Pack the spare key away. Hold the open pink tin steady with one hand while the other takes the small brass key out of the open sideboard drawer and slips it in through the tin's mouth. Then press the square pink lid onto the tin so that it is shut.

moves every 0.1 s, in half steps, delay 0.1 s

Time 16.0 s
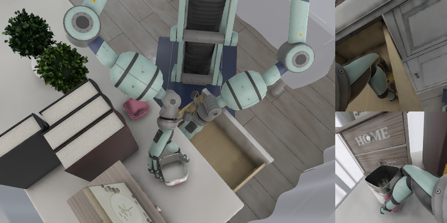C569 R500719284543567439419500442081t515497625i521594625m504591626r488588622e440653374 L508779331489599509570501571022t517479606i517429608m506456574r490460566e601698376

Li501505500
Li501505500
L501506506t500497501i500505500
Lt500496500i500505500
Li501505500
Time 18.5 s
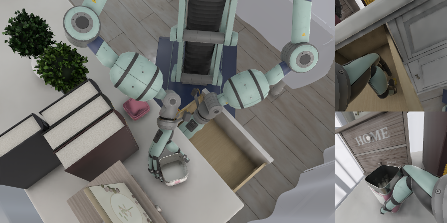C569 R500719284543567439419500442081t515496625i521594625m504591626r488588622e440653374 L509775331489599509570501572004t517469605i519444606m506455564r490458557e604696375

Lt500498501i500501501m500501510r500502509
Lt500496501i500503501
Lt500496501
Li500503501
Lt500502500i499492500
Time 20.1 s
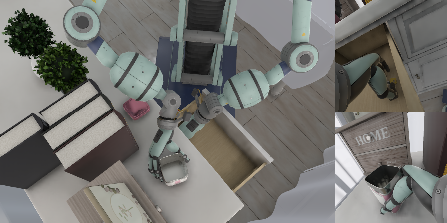C569 R500719284543567439419500442081t515496625i521594625m504591626r488588622e440653374 L510776331489599509570501572021t516478607i517427608m506456574r490460566e604697376

L502500504
hold
hold
L501500506502512500500
L501504508502524502500
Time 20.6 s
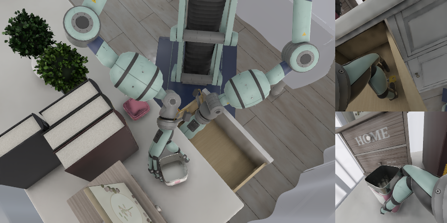C569 R500719284543567439419500442081t515496625i521594625m504591626r488588622e440653374 L510776331489599509570501571021t516478607i517427608m506456574r490460566e604697376

L501506508502528502500
L501508510502524502500
L501510508502514502500
L503512508
L501508508
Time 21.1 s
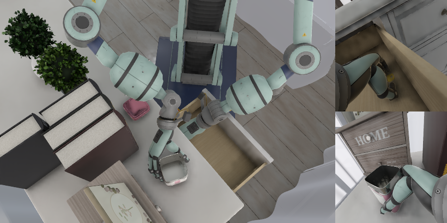C569 R500719284543567439419500442081t515496625i521594625m504591626r488588622e440653374 L510779331490599512582502557021t516478606i517427608m506456574r490460566e602691370

hold
Lt500501501
hold
Lt500499501i500502500
Lt500496501i500505500
hold
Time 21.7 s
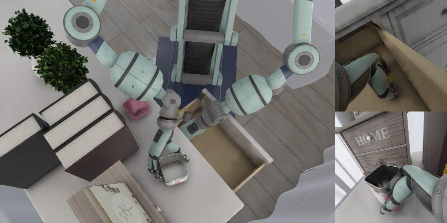C569 R500719285543567439419500442081t515496625i521594625m504591626r488588622e440653374 L510779331490599512582501557021t517478606i517428607m506456574r490460566e602691370

Li500505500
Li500505500
Lt500497501
Li500505500
Lt500496500i500505500
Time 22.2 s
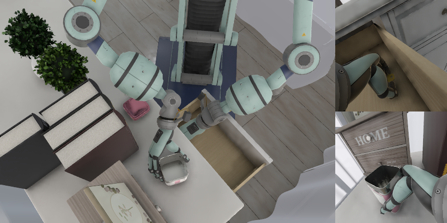C569 R500719285543567439419500442081t515496625i521594625m504591626r488588622e440653374 L510779331490599512582501557014t517475606i518436608m506456574r490460566e602691370

Lt501496500i501505500
Lt500496501i500505500
Lt500496501i500504500
L503506512t500496501i500504500
Lt500496501i500505501
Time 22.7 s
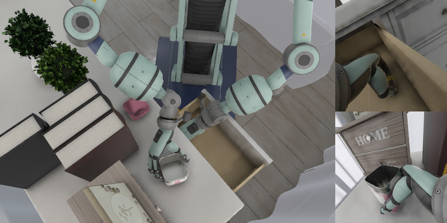C569 R500719285543567439419500442081t515496625i521594625m504591626r488588622e440653374 L510779331490599512582501557006t517470606i518442607m506456574r490460566e602691370

Lt500496501
Lt500500501i500501500
Lt500497499i501502498m500500499r500500499
Lt500494497i501505496m500500497r500500497
Lt500493497i501507496
Lm500500497r500500497
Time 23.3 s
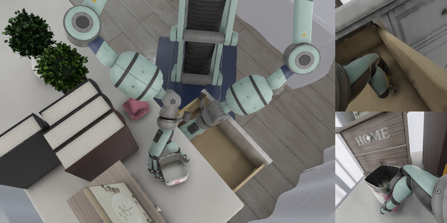C569 R500719285543567439419500442081t515496625i521594625m504591626r488588622e440653374 L510779331489599512582502557003t518467606i519443608m506456572r490460564e602691370

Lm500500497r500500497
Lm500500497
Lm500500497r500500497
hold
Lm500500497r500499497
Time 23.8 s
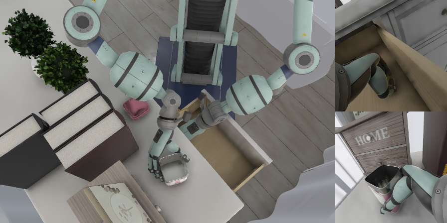C569 R500719285543567439419500442081t515496625i521594625m504591626r488588622e440653374 L510779331489599512582502557002t518467606i518443608m506456567r490459559e602691370

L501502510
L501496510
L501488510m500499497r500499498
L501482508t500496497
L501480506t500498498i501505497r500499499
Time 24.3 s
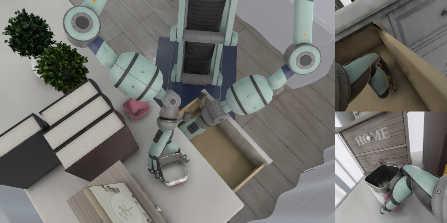C569 R500719284543567439419500442081t515496625i521594625m504591626r488588622e440653374 L510778332490599513582501557003t518467607i518443608m506455564r490458556e603690370

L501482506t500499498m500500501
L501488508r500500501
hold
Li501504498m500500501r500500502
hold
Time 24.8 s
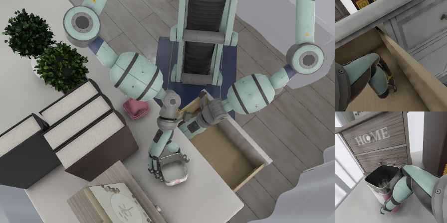C569 R500719284543567439419500442081t515496625i521594625m504591626r488588622e440653374 L511775331490599513582501557003t518467606i518443608m506455564r490458557e604689370

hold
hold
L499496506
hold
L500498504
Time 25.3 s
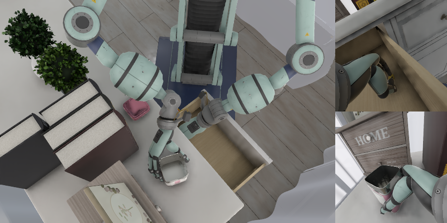C569 R500719284543567439419500442081t515496625i521594625m504591626r488588622e440653374 L510775331490599513582501557003t518467606i519443608m506455565r490457558e604689370

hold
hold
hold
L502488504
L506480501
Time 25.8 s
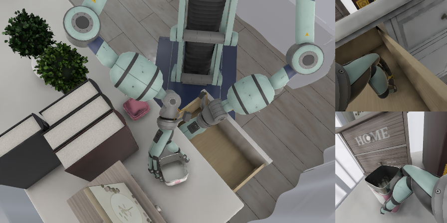C569 R500719284543567439419500442081t515496625i521594625m504591626r488588622e440653374 L511775331490599513582501557003t518467606i519443608m506455565r490457558e604689369

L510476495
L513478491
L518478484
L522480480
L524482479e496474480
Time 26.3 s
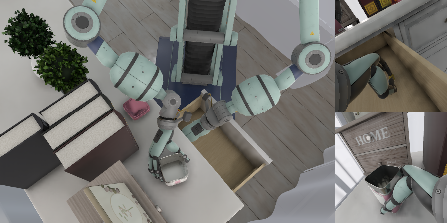C569 R500719284543567439419500442081t515496625i521594625m504591626r488588622e440653374 L515769326490599513582501557003t518467606i519443608m506455565r490457558e607685367

L522484480e494478483
L513488491
L504494502
hold
hold
L514478515
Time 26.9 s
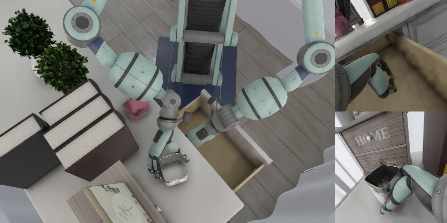C569 R500719284543567439419500442081t515496625i521594625m504591626r488588622e440653374 L518768322490599513582501557003t518467606i519443608m506455565r490457558e609682365

L526458521
L539436522
L539422522
L534406517500500498500e545448491
L525398509t500498499i501505497r500500499e533442486
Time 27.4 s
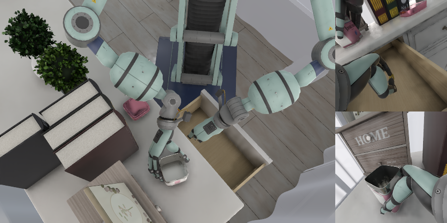C569 R500719284543567439419500442081t515496625i521593625m504591626r488588622e440653374 L525753326490599512582502557003t518467606i519443608m506455565r490457558e623673366

L516394500t500497499i501506497m500500499e523442486
L512392497t500496498i501507496r500500498e515446486
L509392493t500495497e508446485
L507392487m500500499r500499499e504446485
L505400467502494500500e492452483
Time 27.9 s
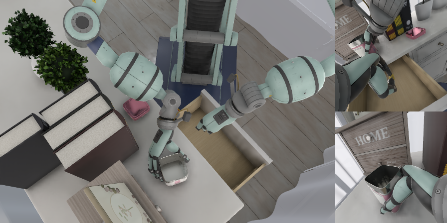C569 R500719284543567439419500442081t515496625i521593625m504591626r488588622e440653374 L529729325490599512582501557003t518467607i519443608m506455564r490457556e630661364

L503414449504486500500e480460480
L491426431506482497500t499498498i501504498e457468472
L474440422506482497500t499499498m500500501r500501501e436476467
L455452420504482498500
L441462420504480498500m500500502
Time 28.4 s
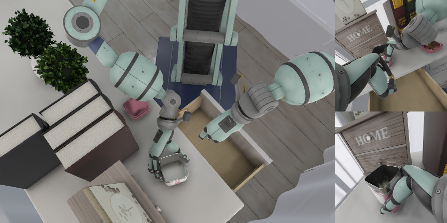C569 R500719284543567439419500442081t515496625i521593625m504591626r488588622e440653374 L526706308489598515574498567003t518467607i519443608m506455563r490457556e621649357

L435470420504480500500t500498498r500500501
L435470420504480500500t500497498m500501500
L438472424502480498500t500496498i501505497m500500499r500500499
L443474432502482498500t500496497i501506496
L454478447502486500500t500495497i501507496m500499499
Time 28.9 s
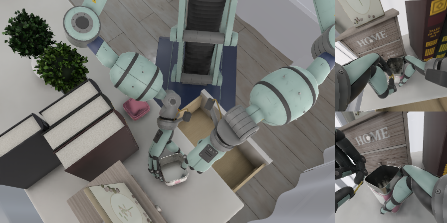C569 R500719284543567439419500442081t515496625i521593625m504591626r488588622e440653374 L511698289488598517563494578002t518467606i519443608m506456564r490457557e600646352

L468482463500490500500t500494496i501508495
L486492485m500500499r500499500
Lt500496497i501507497
Lt500498498i501505498
L503498506t500499498i501504498m500500501
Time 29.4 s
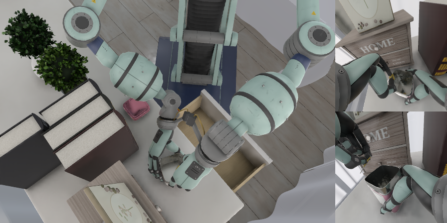C569 R500719284543567439419500442081t515496625i521593625m504591626r488588622e440653374 L504695280487597518557493582003t518467607i518443608m506455563r490457556e584644351

Lr500501501
Lm500500502
L499500508
L488510515
L476522525
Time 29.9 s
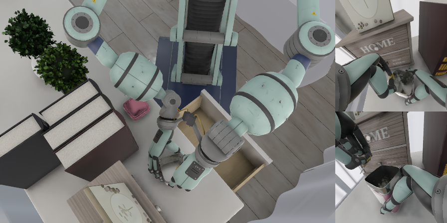C569 R500719284543567439419500442081t515496625i521593625m504591626r488588622e440653374 L503695279487598518557493582003t518467606i519443608m506455565r490458557e584644351

L473532527e454520505
L478538520e457520509
L488538515
L499534510t500499499i501503498r500500501
L503518508i500501500r500500501
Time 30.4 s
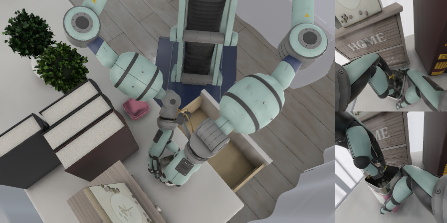C569 R500719284543567439419500442081t515496625i521593625m504591626r488588622e440653374 L498705283487598518557493582003t518467606i519443608m506455565r490458557e580648352

L503506508t500500499i500499500r500500499
Lt500501500r500500499
Rt498511502i499484501m501497500 Li500498500
Lt500502500i500497500
Lt500504500i499494501
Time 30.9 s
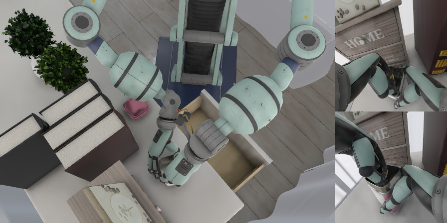C569 R500719284543567439419500442081t516496625i521594625m504591626r488588622e439653374 L498707283486598517557494582004t518468606i519444607m506455565r490458557e581649352

L501500506t499508501i498487501m500501503r500501503
Lt498512501i497481501m500501505r500501505
Lt498514502i497479501m500501507r500501505
Lt497513501i497480502r500501505
Lt498509500i498484502m500500504r500501504
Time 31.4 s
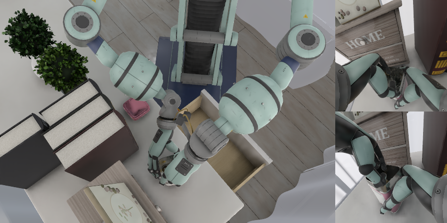C569 R500719284543567439418500442082t516496626i520595625m504592626r488588622e440653374 L498706283486598517556494582017t518477606i518435605m507456570r490459561e580649352

Lt499502500i498490502r500501503
Lt500497499i499499502m500500502r500500502
Lt500496499i500502502
Lt500495500i500503502
Rt498511501i501482500 Lt501496500i500503502
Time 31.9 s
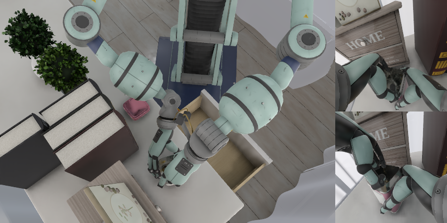C569 R500719285543567439418500442082t515497626i520595625m504592626r488588622e440653374 L497706283486598516557495582025t516482606i517426606m506457574r490460566e580649352

hold
Lt500499499i500501501m500500499
Rt501510502i500485501 Lt500496499i500503501m500500497r500500497
Lt500493498i501506499
Li501505500m500500497r500500497
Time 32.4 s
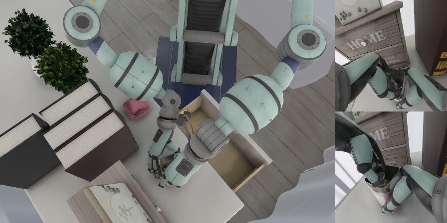C569 R499719285543567439418500442078t513498625i521593625m505591626r488588622e440653374 L498706282486598516556495582018t517477606i517431605m506456573r490459565e580649352

Rt503511502m499497500 Lt500502501i499497503m500500502r500500503
Li499494504
Li498493504r500500503
Li499494504
Li499494503
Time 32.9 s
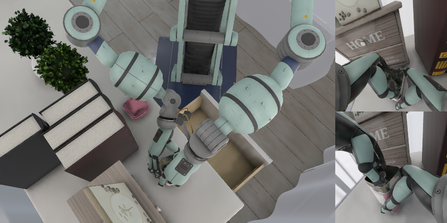C569 R500719285543567439418500442079t514498626i521594626m504591626r488588622e440653374 L497706283486598516557495582017t517476606i517432606m506457574r490460566e580649352

Rt501507501i499488500 L505506508i499494503
Rt500502500i500496500m500499500 L505488508
Rt499499500i501500500m500501500 L507466507i498495503
Ri500501500r500501500 L515442510500500500500i499497502
Rt500499500i500501500m500501500r500502500 L530434519494502503500i500502499
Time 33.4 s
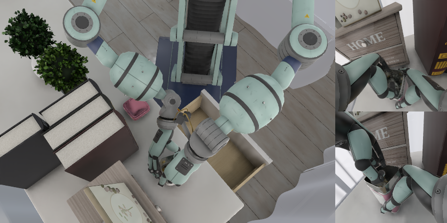C569 R500719284543567439419500442081t514497625i522594625m504591626r488588622e440653374 L498703283487598517557494582020t517476606i516426609m506456574r490460566e581647352

Ri500501500m500501500r500502500 L553444527486504505500i501504498
Rt501499500i500503501m500503500r500504500 L570462535483506508500
Rt501496499i500506500m500509500r500509500 L583470540481508508500e608500511
Rt501494499i499506500m500513500r500511500 L589472545479510510500e613500520
R497484506500498502500t501493498i500506499r500513500 L589470547479510510500e614504532
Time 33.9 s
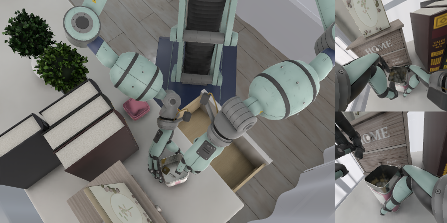C569 R500719284543567440419500442089t515494625i522600626m504596626r487593622e440653374 L512691289482598506560507580019t517477606i517429608m506456574r490460566e606642352

R493462513500494504500t500496499i500504499m500505499r500510500 L592472549479510510500e607510539
R490440515501490508500 L591472547479510510500e604512547
R488424517503488508500 L585472543481510510500
R488428515503486510500 L572480539485508510500
R489430509503484512500 L555482530489506507500
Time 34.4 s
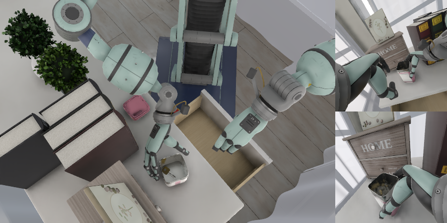C569 R498707287544570444423497436096t515488623i521606624m504606625r487607622e432642376 L537683299472595487565529570019t517477606i517429608m506456574r490460566e641643367

R492448503504480516500 L532490519492504503500
R496468498504476518500e504462498 L511496509e498502498
R498482496506472521500 Le489500491
R500484496506470523500
R500484496506470521500
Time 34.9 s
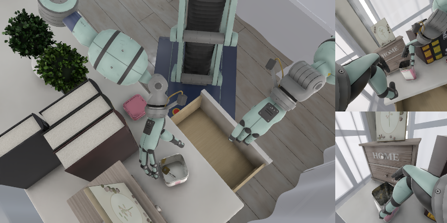C569 R496697288543578454437489423096t515488623i521606624m504606625r487607622e430632378 L543681302469593483566534567019t517477606i517429608m506456574r490460566e646643371

R500484498506470521500
R500484498506470521500
R500484496506470523500
R499484494506470523500
R501484494504470522500e525486487
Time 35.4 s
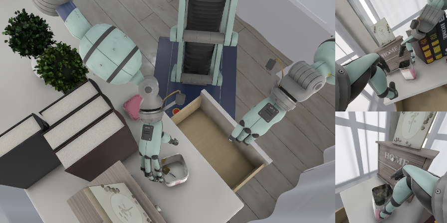C569 R496694287537588470463484408096t515488623i521606624m504606625r487607622e432623378 L543681302469594483566534567019t517477606i517429608m506456574r490460566e646643371

R502486496504472522500e521498488
R500488498506472523500e525500485
R502486498506470523500e529496485
R504484498506470521500e527500485
R502484496506470521500e530500483
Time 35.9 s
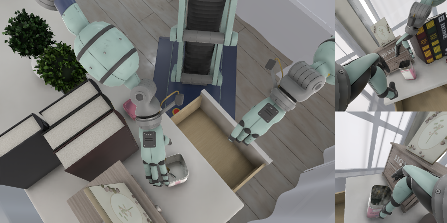C569 R496691285524596483492484402096t515488623i521606624m504606625r487607622e434618377 L542681301469594483566534567019t517477606i517429608m506456574r490460566e646643371

R502486498506470521500
R504486498504470522500
R502486500504472522500
R502488500504476518500
R502492502503482514500
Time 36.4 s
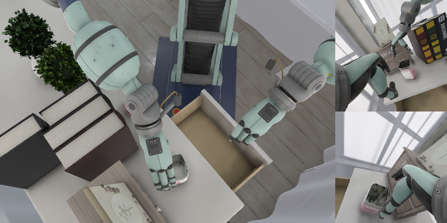C569 R496687283508599492521490403096t515488623i521606624m504606625r487607622e439614376 L543681301469594483566534567019t517477606i517429608m506456574r490460566e646642371

R502496504503490508500
hold
hold
hold
hold
hold
